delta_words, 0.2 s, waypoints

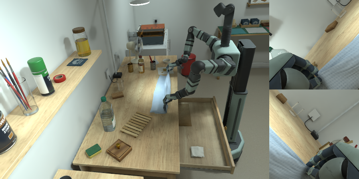R 252 999 1826, -37 92 7, -91 -38 16, 0, tips 12 39 102, 18 48 106, 2 47 105, -10 42 102. L 158 999 1291, -37 93 7, 91 37 -17, 0, tips 13 -41 101, 18 -51 105, 3 -48 105, -10 -44 102. Base. Camera 1858, -6 54 84, 99 10 0

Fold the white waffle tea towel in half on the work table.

R right 13 down 18 near 4 tipleft 2t506528481i499477488m502489494r500500500 L right 13 down 18 near 3 tipleft 2 open 1t505474482i498522489m501510495r500500500 B500500500
